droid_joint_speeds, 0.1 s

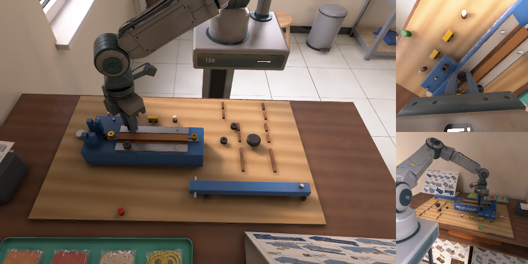R joints -6 59 -62 97 58 63 149, 507 -300 98, 0 0 -100, 69 72 0, 21. Torso joints 530. Base. Camera 978 -125 646, -63 2 -77, 0 100 3

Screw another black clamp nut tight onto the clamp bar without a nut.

[0.12, -0.18, 0.25, 0.00, -0.23, -0.18, -1.30, 0.68, 0.000, 0.000, 0.000, 0.00]
